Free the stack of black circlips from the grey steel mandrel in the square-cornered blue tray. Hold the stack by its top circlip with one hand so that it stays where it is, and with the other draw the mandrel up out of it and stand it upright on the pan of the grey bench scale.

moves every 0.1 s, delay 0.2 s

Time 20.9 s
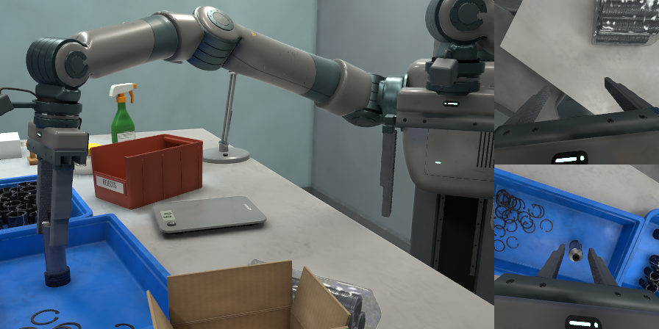C514 R424575431489599491439500579054e483499505 L565560410500600500407500537128e648513406

R502499501500500500460
R501498501500500500490
R501498501500500500490
R502498501500500500490
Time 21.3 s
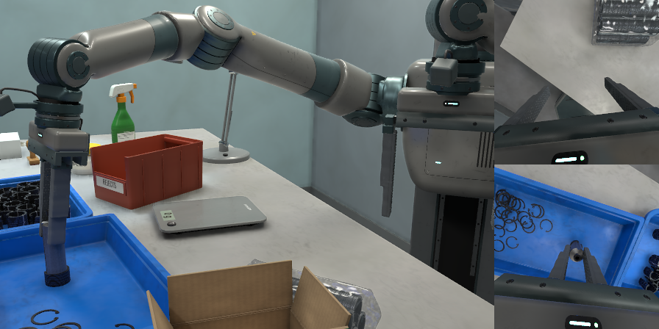C514 R424575431489599492439500579030e483499505 L565560410500600500407500537128e648513406

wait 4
R501490501
R501481501
R502467501
R503458501
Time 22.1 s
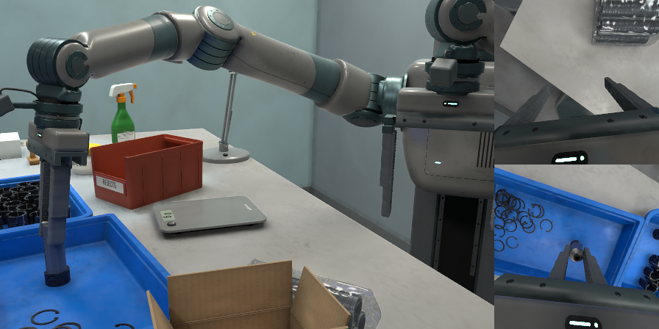C514 R424575431489599492439500579030e483499505 L565560410500600500407500537128e648513406

R503452501
R503456501
R502470501
R502484501
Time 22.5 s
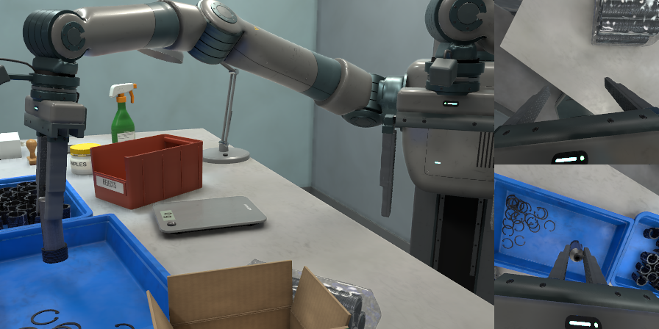C514 R424562431489599492438500579030e486495504 L565560410500600500407500537128e648512406

hold
hold
hold
hold
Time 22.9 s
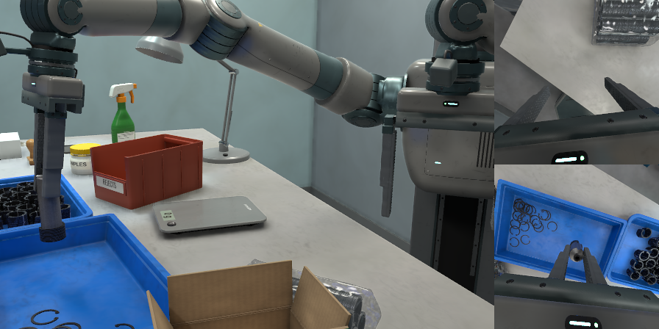C514 R424557431489599492439500579030e486494503 L565560409500600500407500537128e648513406

hold
hold
R503496502
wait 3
R511492504 L494500505498504503460e498496502
R521489508 L486502510496509506460e498491503
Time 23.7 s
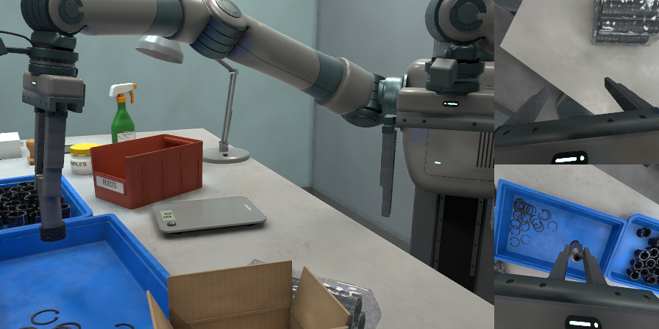C514 R424557431489599492438500579030e486494503 L565560410500600500407500537128e648513406

R532487512500502500500 L478504516494515510460e497494502
R540490516499504500500 L472504520493519512474
R546495517500506500500 L467506523492521514500
R550500518500508500500e499482534 L464506524492522515500
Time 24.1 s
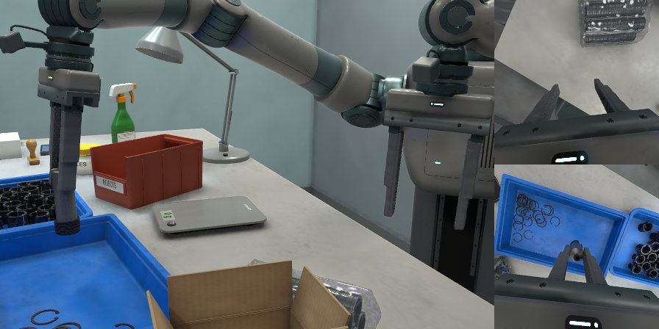C514 R431554433489599492440500580030e486488509 L560561413492600496413495548068e648510406

R552502519500509499500 L464506524492522515500
R554503519500509499500 L464505524491522515500
R554503520500509499500 L464505525491522515500
R554503519500510499500 L464505526491523516500
